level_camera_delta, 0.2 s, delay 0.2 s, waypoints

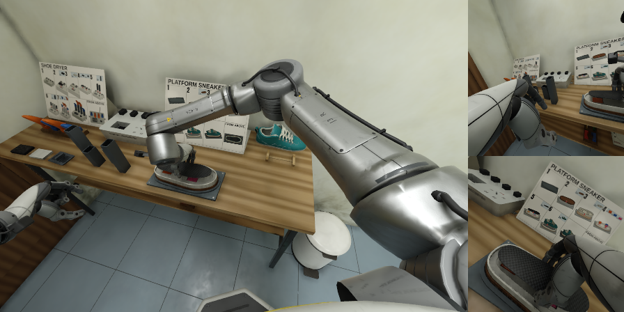R -203 547 458, -9 100 1, 20 0 98, 59, tips 12 12 134, 25 86 136, 6 87 135, -12 88 132. L -435 458 256, 26 89 39, 46 24 -86, 31, tips 13 -18 134, 16 -84 135, 7 -47 80, -11 -43 71. Base. Camera 628, 0 73 69, 100 0 0

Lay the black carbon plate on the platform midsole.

R502502501499501495485t501511499i500493499m500497499r500497500 L500500500500500500501t500500500i500500500m500500499r500499500 B500499500
